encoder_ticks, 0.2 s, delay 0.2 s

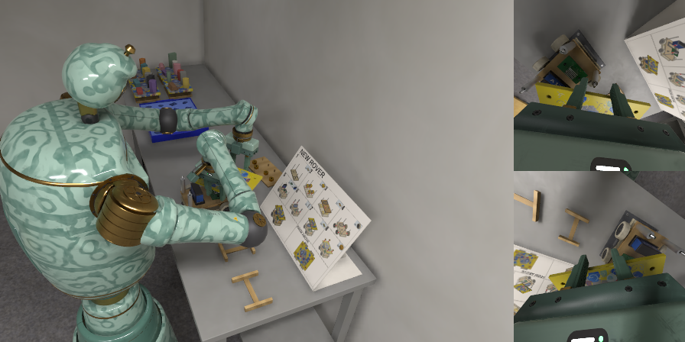R joints 66 11 -70 110 114 -139 110, 381 6 208, 9 5 -100, -51 86 0, 42. L joints 69 15 -55 79 119 -142 -41, 516 90 215, -8 -4 -100, 51 -86 0, 42. Torso joints 366. Base. Camera -49 -840 1008, 46 66 -59, 85 -53 6
2800,2176,1253,3302,3343,468,3299,42,2833,2217,1418,2951,3397,433,1582,42,366,0,0,2048

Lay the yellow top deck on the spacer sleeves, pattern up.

2795,2171,1265,3296,3320,468,3289,42,2828,2215,1416,2958,3413,442,1587,42,366,0,0,2081
